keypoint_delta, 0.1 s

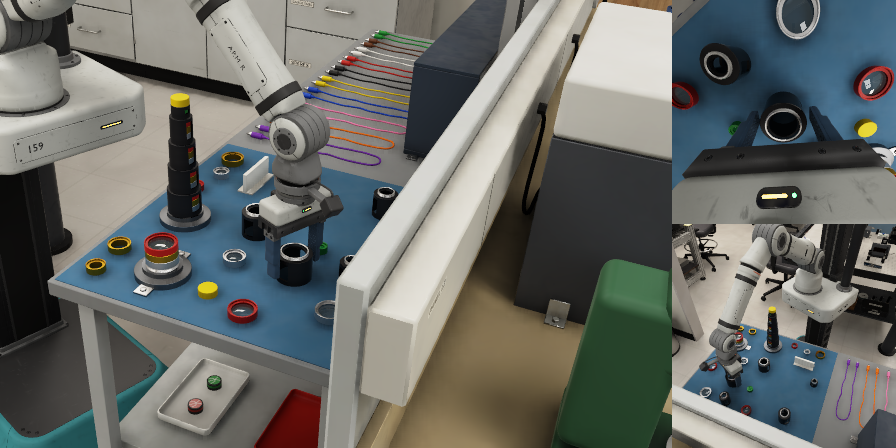R -24 703 1023, 0 100 0, -74 0 -67, 72. Base. Camera 732, 3 52 85, 100 -6 0

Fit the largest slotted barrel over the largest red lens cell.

R500500500482500483519501516 B500500500
